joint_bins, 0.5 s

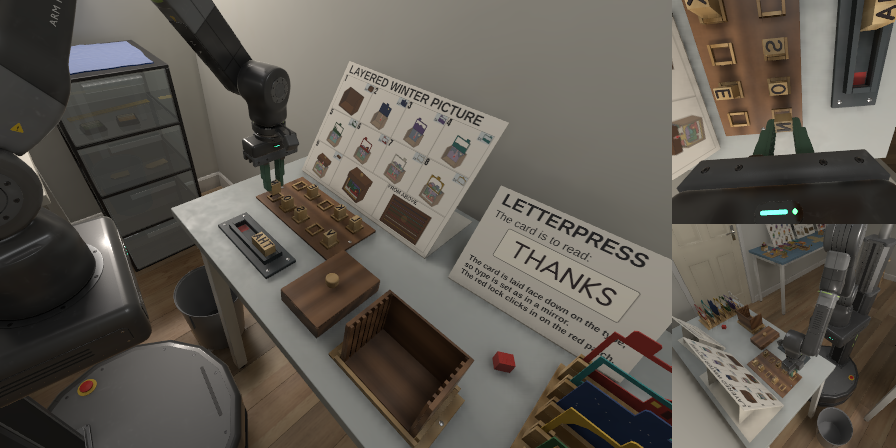R joints -21 45 99 0 36 104, 498 95 832, 0 0 -100, -99 -13 0, 23. Torso joints 459. Base. Camera 225 -503 1286, 46 59 -66, 82 -57 6

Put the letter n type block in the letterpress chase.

154 101 174 128 108 103 2 128 128 128 128
